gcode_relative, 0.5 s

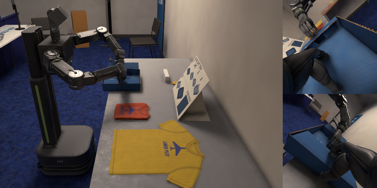R 506 -145 68, 0 21 -98, 0 98 21, 54, tips 13 5 104, 18 73 105, 4 70 104, -11 74 102, -23 76 91. L 493 55 13, 1 -3 -100, -18 98 -3, 81, tips 13 9 102, 18 -89 104, 3 -90 105, -10 -90 102, -23 -88 86. Base. Camera 628 -1746 808, 2 89 -46, 100 -2 1

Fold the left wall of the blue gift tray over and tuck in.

T1 G91 G1 X-0.1 Y0.4 Z-1.6 A0.0 B0.0 C0.0 S58.1
T1 M100 (index) 0.0 0.8 1.1
T1 M100 (middle) -0.5 4.0 1.1
T2 G91 G1 X0.0 Y0.0 Z0.0 A0.0 B0.0 C0.0 S70.4
